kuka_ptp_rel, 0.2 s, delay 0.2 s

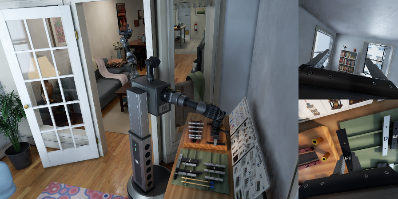R joints 72 94 -102 115 -61 -11 -15, 280 -572 121, 0 0 -100, -84 -55 0, 21. L joints 125 50 -5 55 -59 81 140, 177 490 1027, -63 -71 33, -75 66 -3, 110. Torso joints 804. Base. Camera -1086 -1409 1241, 57 71 -40, 76 -64 -6

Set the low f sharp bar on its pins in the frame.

R: PTP_REL {A1 0.87, A2 -6.70, A3 1.93, A4 -2.04, A5 -3.21, A6 0.22, A7 4.86}
R: GRIP(12.0)
L: PTP_REL {A1 0.09, A2 0.03, A3 0.18, A4 0.04, A5 -0.11, A6 -0.12, A7 0.06}
